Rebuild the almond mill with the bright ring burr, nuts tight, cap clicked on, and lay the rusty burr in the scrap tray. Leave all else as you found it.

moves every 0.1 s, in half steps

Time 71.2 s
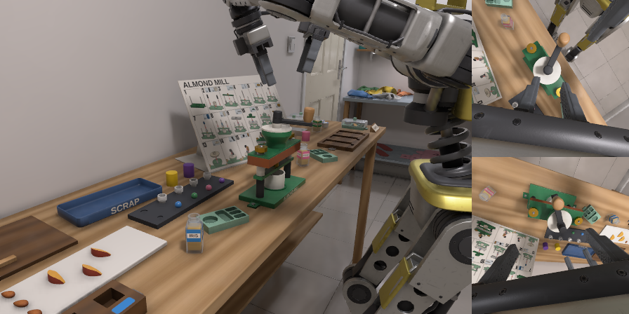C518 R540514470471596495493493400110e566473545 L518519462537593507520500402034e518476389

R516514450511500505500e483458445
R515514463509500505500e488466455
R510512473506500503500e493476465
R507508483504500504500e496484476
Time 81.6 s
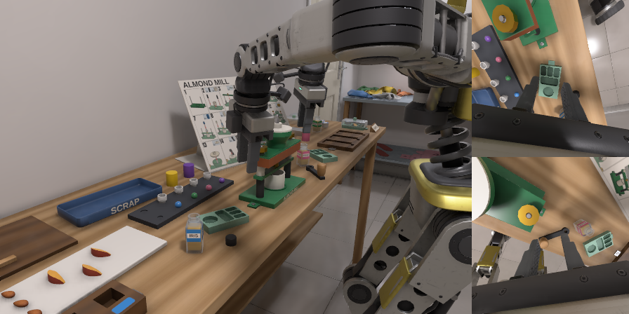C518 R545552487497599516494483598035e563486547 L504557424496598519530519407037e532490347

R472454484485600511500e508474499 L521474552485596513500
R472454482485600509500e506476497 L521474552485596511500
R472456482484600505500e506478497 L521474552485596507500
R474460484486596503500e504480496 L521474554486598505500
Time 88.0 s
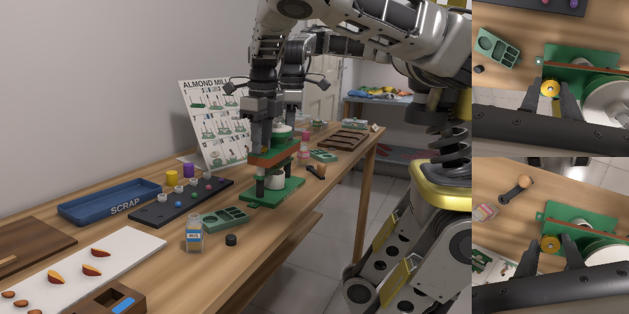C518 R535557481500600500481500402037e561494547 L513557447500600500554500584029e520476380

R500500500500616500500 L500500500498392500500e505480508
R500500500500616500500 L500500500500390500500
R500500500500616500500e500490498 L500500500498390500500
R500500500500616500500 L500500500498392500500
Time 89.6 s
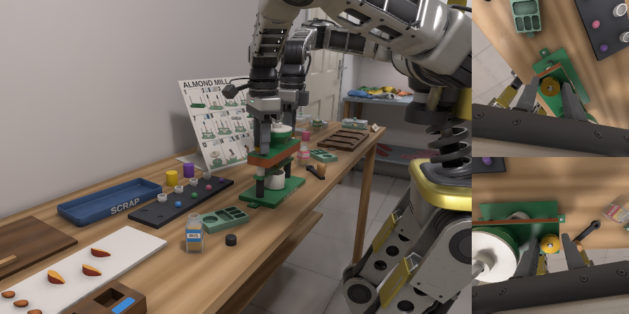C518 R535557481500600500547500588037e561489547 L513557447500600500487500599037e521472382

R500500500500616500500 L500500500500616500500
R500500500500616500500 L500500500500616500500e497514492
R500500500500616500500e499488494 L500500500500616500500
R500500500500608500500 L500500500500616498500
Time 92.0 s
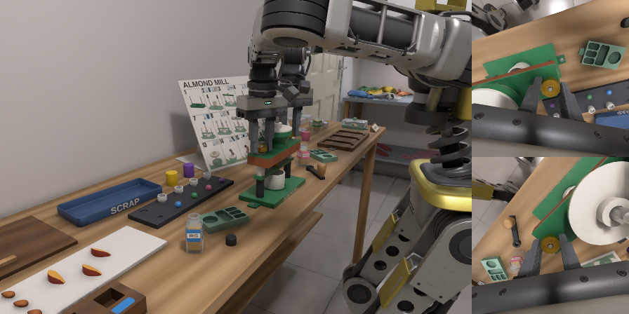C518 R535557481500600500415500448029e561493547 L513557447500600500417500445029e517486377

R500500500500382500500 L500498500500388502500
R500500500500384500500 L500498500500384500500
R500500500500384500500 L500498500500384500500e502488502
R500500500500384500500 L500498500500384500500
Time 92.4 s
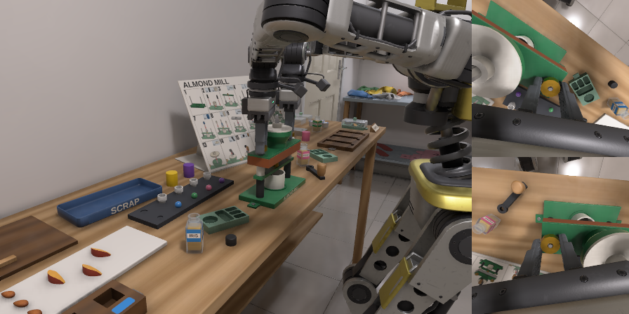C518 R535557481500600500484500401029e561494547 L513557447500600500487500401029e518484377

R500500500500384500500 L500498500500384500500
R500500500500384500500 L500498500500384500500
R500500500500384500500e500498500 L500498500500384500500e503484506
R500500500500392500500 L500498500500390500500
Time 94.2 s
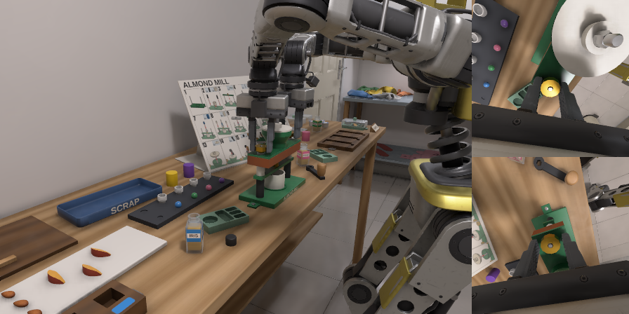C518 R535557481500600500574500433039e561495547 L513557447500600500598500481029e518481378

R502500500500590500500 L500496500498386500500
R502500500500612500500 L500496500498384500500
R500500500500616500500e500490498 L500496500500384500500
R500500500500616500500 L500496500500384500500e506478503
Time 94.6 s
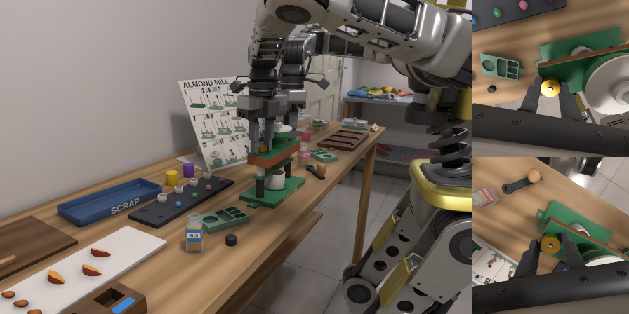C518 R535557481500600500503500400037e561494547 L513557447500600500579500561029e519478379

R500498500500616500500 L500496500500384502500
R502500500500616500500 L500496500500382502500
R500500500500618500500 L500496500500382500500
R500500500500616500500 L500496500500384500500
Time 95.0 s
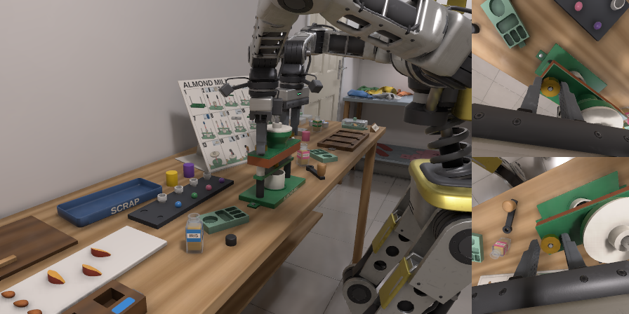C518 R535557481500600500426501433037e561493547 L513557447500600500505500600029e520474381

R500500500500616500500 L500496500500384500500e507476511
R500500500500616500500 L500496500500384500500
R500500500500616500500 L500496500498384500500
R500500500500616500500e502492502 L500496500498384500500
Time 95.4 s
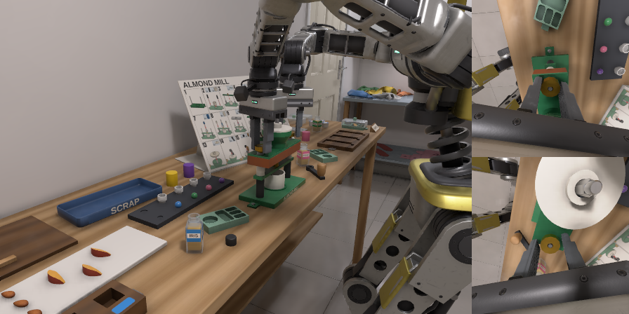C518 R535557481501600500401501512037e561493547 L513557447500600500428500569029e521470383

R502500500500616500500 L500496500500390500500
R502500500500616500500 L500496500500430500500
R500500500500616500500 L500496500500482500510
R500500500502616500500 L500496500500544500508
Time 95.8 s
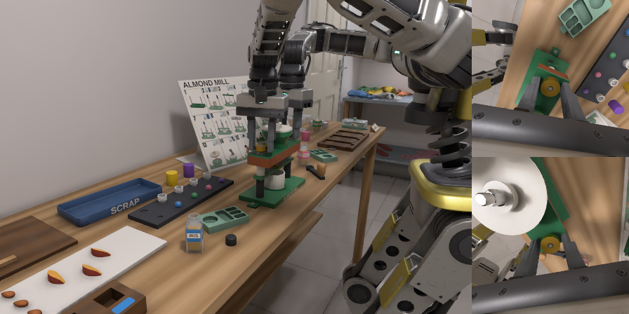C518 R535557481501600500444501583037e562492547 L513556447500600500408500540038e522467384

R500500500502618500500e500488496 L500496498500592500500e495512492
R500500500500618500500 L502502498500612500500
R500498500500616500500 L502502500500616500500
R500500500500616500500 L500500500500616500500
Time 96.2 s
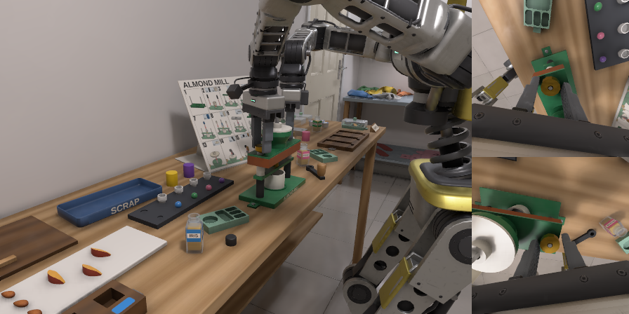C518 R535557481500600500527500596037e562490547 L513556447500600500466500594037e521471382

R500500500502616500500 L500500500500616500500
R500500500500616500500e500488496 L500502500500616500500e495516494
R500500500500616500500 L500502500500616500500
R500500500500616500500 L500500500500616500500
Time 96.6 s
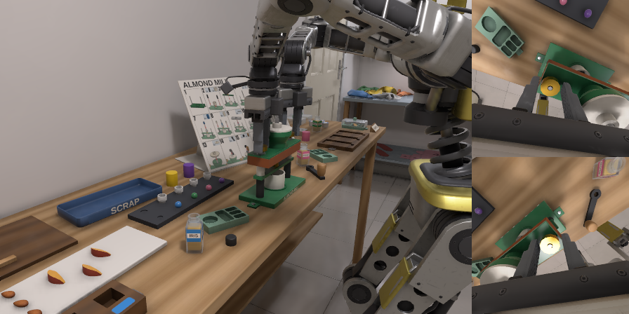C518 R535557481500600500590500543037e562488547 L513556447500600500549500587037e520475380

R500500500500608500500 L500500500500616500500
R500500500500568500500 L500500500500616500500e498510496
R500500500500518500482 L500500500500616500500
R500500500500456500500 L500498500500616500500
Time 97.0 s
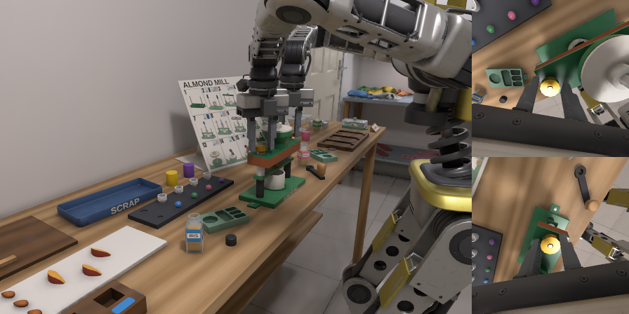C518 R535557481500600500600500508029e562488546 L513556447500600500598500520037e519478379

R502500500500408500500 L500500498500616500500
R502500500500388500500e498502500 L500500500500618500500e498510496
R502500500500384500500 L500500500500618500500
R502500500500384500500 L502500500500616500500
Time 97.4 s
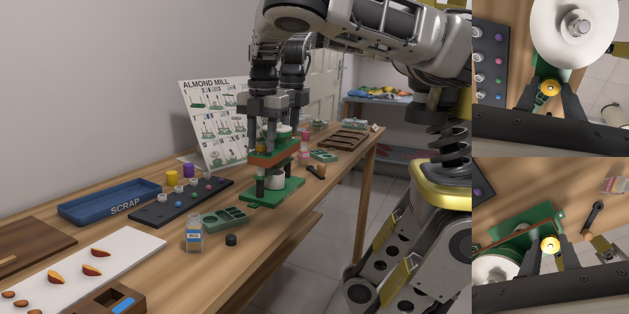C518 R535557481500600500562500578029e562488547 L513556447500600500579500438037e518481378

R502500500500384500500 L502500500500616498500
R502500500500384500500 L500500500500616500500e498510502
R502500500500384500500 L500500500500616500500
R502500500500382500500 L500500500500616500500
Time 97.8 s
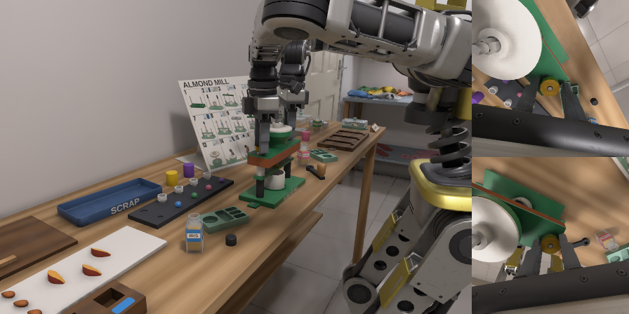C518 R535557481500600500481500598029e561491547 L513556447500600500505500400037e518483377

R502500500500382500500e500502500 L500500500500616500500e498508502
R502500500500384500500 L500500500500616500500
R502500500500384500500 L500498500500616500500
R502500500500384500500 L500500500500616500500e500504500
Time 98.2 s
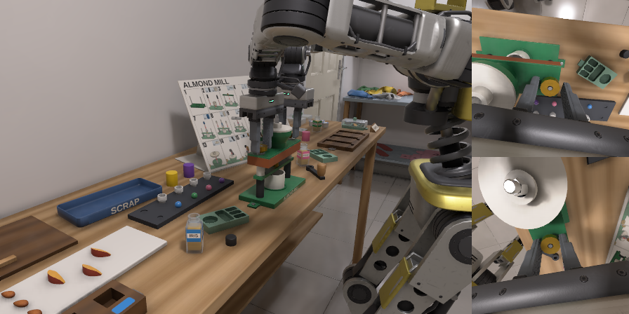C518 R535557481500600500413500550029e561492547 L513556447500600500428500431037e518485377

R502500500500384500500 L500500500500608500500
R502500500500384500500 L502500500500568500500
R500500500500382500500e500502502 L500500500500518500482
R500500500500382500500 L500500500500458500500
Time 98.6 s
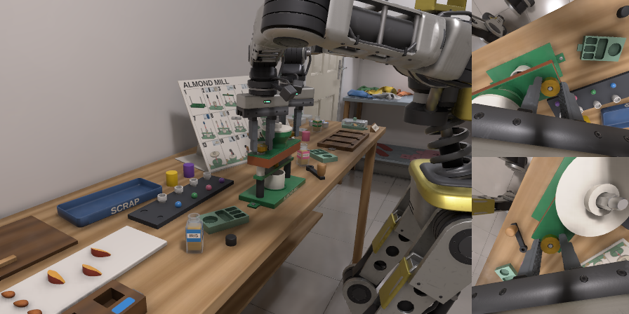C518 R535557481500600500403500477029e561493547 L513556447500600500407500464029e518486376

R500500500500384500500 L500500500500408500500
R500500500498384500500 L500500500500386500500
R500500500498384500500 L500500500500384500500e502488504
R500500500500384500500e500500500 L500500500500384500500
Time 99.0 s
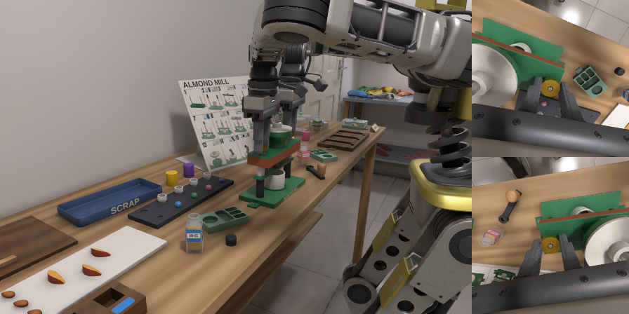C518 R535557481500600500463500407029e561494547 L513556447500600500466500406028e518485377

R500500500500384500500 L500500500500384500500
R500500500500384500500 L500500500500384500500
R500500500500384500500 L500500500500384500500
R500500500500384500500 L500500500500384500500e503486506
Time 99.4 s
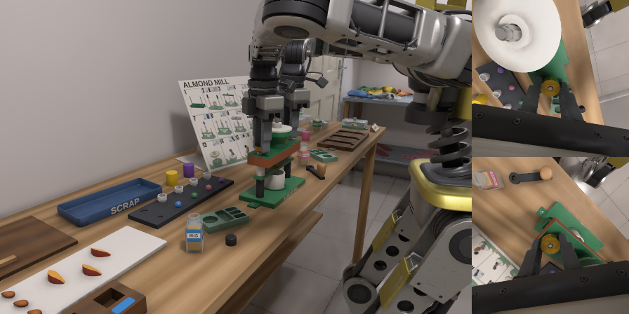C518 R535556481500600500546500411029e561495547 L513556447500600500549500413028e518483377

R500500500500390500500 L500500500500390500500
R500500500500430500500 L500500498500430500500
hold
R500500500500496500500
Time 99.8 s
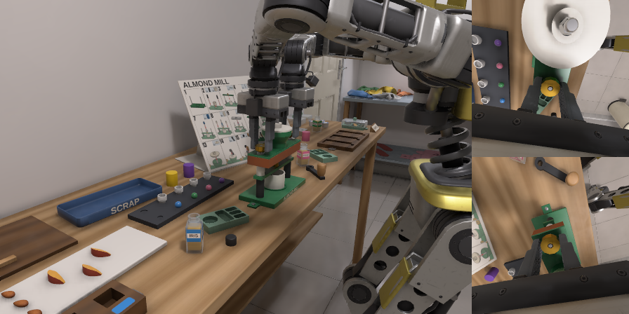C518 R535556481500600500578500438029e561496548 L513556447500600500580500440028e518481378

hold
hold
L500500498500452500500
R500500500500508500510 L500500498500404500500
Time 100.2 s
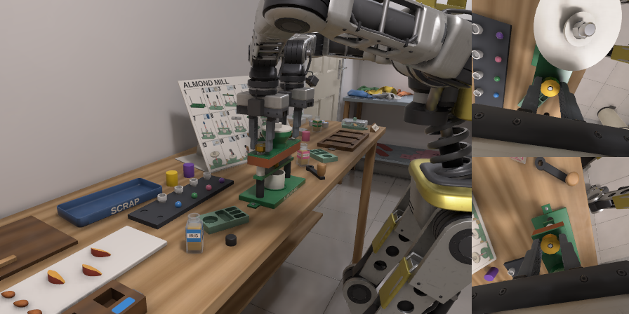C518 R535556481500600500578500438029e561496548 L513556447500600500587500451028e518481378

R500500500500548500508e500492500 L500500498498386500500e503486508
R500500500500590500500 L500500498498384500500
R500498500500612500500 L500500498500384500500e505482506
R500500498500616500500 L502500498500384500500
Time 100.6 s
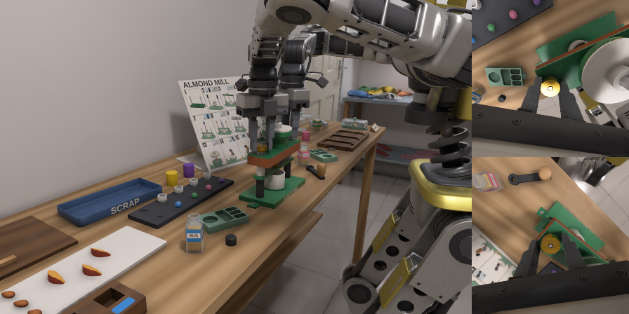C518 R535556481500600500524500403037e561494547 L513556447500600500590500543028e519478379

R500500498500616500500 L502500498498384500500
R500500500500616500500 L502500498500384500500
R500500500500616500500e502492500 L502500498500384500500e505482510
R500500500500616500500 L502500498498384500500
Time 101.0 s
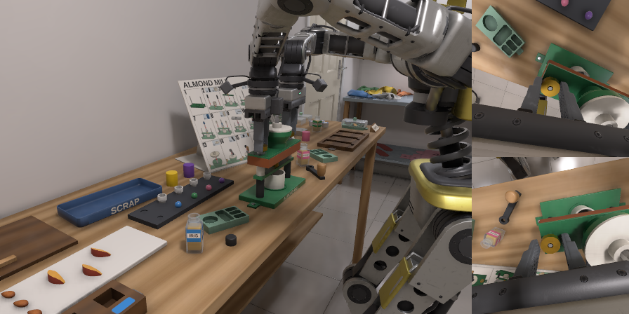C518 R535556481500600500451500413037e561494547 L513556447500600500537500593028e520475380

R500500500500616500500 L502500500500382500500
R502500500500616500500 L502500500500382500500
R502500500500618500500 L502500500500384498500e507478513
R500498500500618500500e500492498 L502500500500384498500
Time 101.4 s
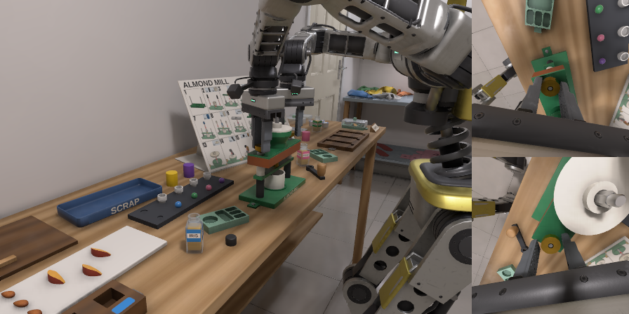C518 R535556481500600500400500491037e561493547 L513556447500600500444500583028e521471382

R500498500500616500500 L502500500500384500500
R500500500500616500500 L502500500500392500500
R500502500500616500500e500492498 L502500500498432500500
R500500500500616500500 L502500500500482500510
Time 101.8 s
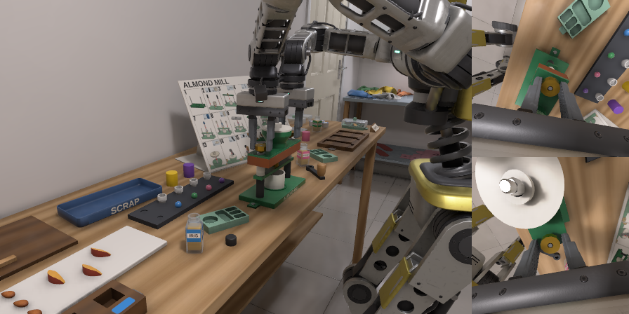C518 R535556481500600500428500570037e561492547 L513556447499600500406500535028e523466384

R500498500500616500500 L502500500500544498509
R500500500500616500500 L500500500500592500500
R500500500500616500500 L498500500500612500500
R500500500502616500500e500488498 L498500500500616500500
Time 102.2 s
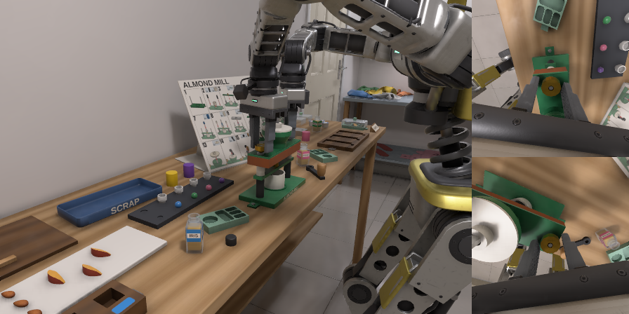C518 R535556481500600500506500600037e562491547 L513556447500600500447500585037e521470382

R500500500502616500500 L498500500500616500500
R500500500500616500500 L500500500500616500500e495514494
R500500500500616500500 L500500500500616500500
R500500500500616500500 L500500500500616500500
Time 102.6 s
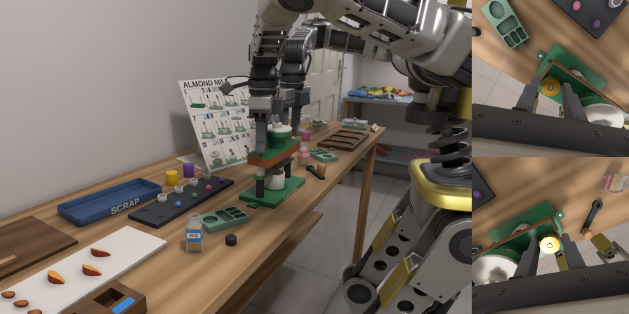C518 R535556481500600500572500569037e562489547 L513556447500600500519500598037e520474381

R500500498500616500500e500488496 L500500500500616500500
R500500500500608500500 L500500500500616498500
R500500500500568500500 L500500500500616500500e498512496
R500500500500518500482 L500500500500616500500
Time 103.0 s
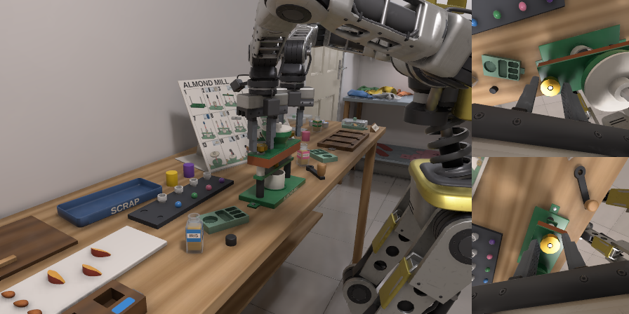C518 R535556481500600500600500504036e562487546 L513556447500600500592500540037e519477379

R500500500500458500500 L500500500500616500500
R500500500500410500500 L500500500500616498500
R500500500500386500500 L500500500500616500500e498510496
R500500500500384500500 L500500500500616500500
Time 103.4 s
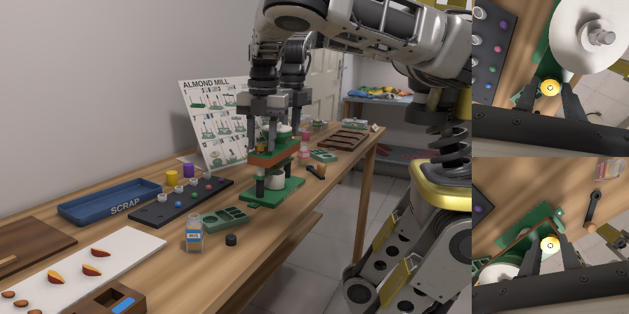C518 R535556481500600500584500555029e562488546 L513556447500600500594500467037e519480378

R500500500500384500500 L500500500500616498500
R500500500500384500500e500502502 L500500500500616498500e498512498
R500500500500384500500 L500500500500616500500
R500500500500384500500 L500500500500616500500
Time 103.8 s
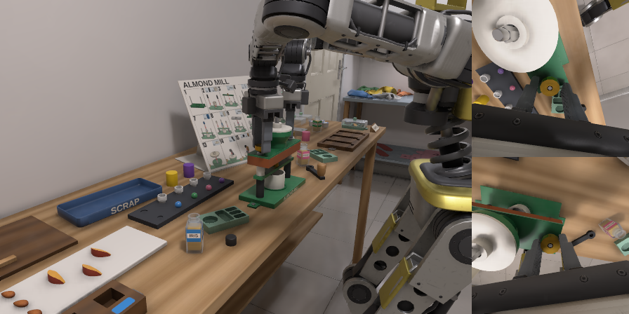C518 R535556481500600500503500600029e562490547 L513556447500600500527500404037e518483377

R500500500500382500500 L500500500500616500500e500504496
R500500500500382500500 L500500500500616498500
R500500500500384500500 L500500500500618498500
R500500500500384500500 L500502500500616500500
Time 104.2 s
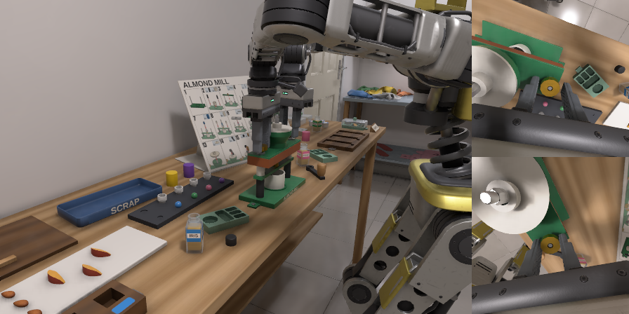C518 R535556481500600500426500567029e561492547 L513556447500600500444500417037e518485377

R500500500500384500500e500500500 L500500500500616500500e500504496
R500500500500384500500 L500500500500608500500
R500500500500384500500 L500500500500568500500
R500500500500384500500 L500500500500518500482
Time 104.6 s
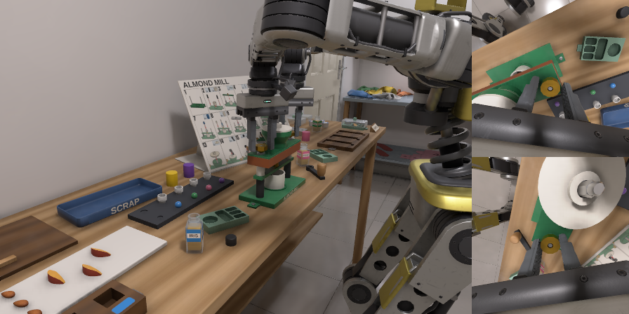C518 R535556481500600500401500488029e561492547 L513556447500600500406500465037e518486377

R500500500500384500500 L500498500500458500500
R500500500500382500500 L500500500500410500500
R500500500500382500500e500500500 L500500500500386500500e502486502
R500500500500384500500 L500500500500382500500
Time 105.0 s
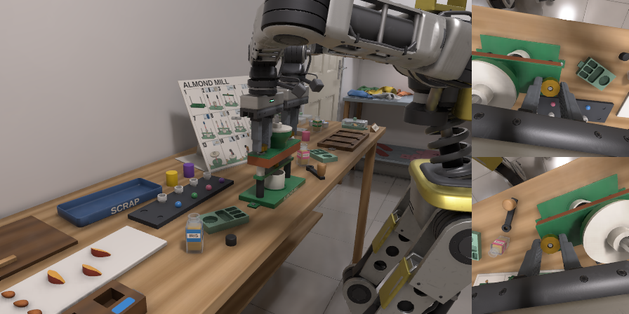C518 R535556481500600500445500417029e561494547 L513556447500600500447500415028e518485377

R500500500500384500500 L500500500500384500500
R500500500500384500500 L500500500500384500500
R500500500500384500500 L500500500500384500500e502486504
R500500500500384500500 L500500500500384500500
